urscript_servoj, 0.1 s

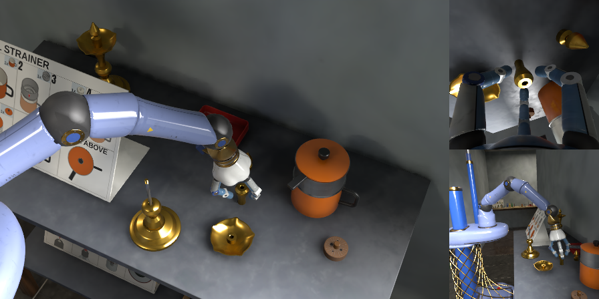R joints 43 58 2 70 -4 37 4, 539 -433 58, 18 -18 -97, 70 -67 25, 45, tips 0 -32 146, 26 15 146, -26 15 146. Torso joints 586. Base. Camera -218 -765 1296, 54 27 -79, 44 -90 -1
servoj([0.7448, 1.0172, 0.0294, 1.2194, -0.0664, 0.6512, 0.0767])
rq_move(174)
set_thumb([0.000, -0.032, 0.146])
set_index([0.026, 0.015, 0.146])
set_middle([-0.026, 0.015, 0.146])
set_torso([0.586])
set_base([0.000, 0.000, 0.0000])

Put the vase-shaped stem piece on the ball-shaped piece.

servoj([0.7453, 1.0232, 0.0290, 1.2179, -0.0664, 0.6451, 0.0763])
rq_move(204)
set_thumb([0.000, -0.023, 0.144])
set_index([0.015, 0.009, 0.143])
set_middle([-0.015, 0.009, 0.143])
